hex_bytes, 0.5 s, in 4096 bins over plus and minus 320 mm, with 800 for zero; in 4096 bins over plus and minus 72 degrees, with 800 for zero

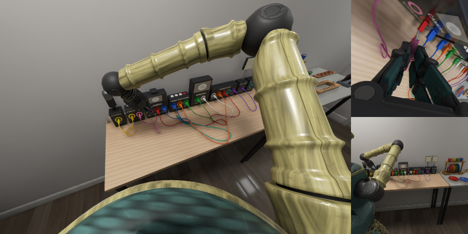R -137 421 463, 35 87 35, 63 -50 59, 11. Base. Head 5 46. Camera 1416, 0 72 70, 100 0 0

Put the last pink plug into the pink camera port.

86476496A7FA6F89BFFFF800800800800800
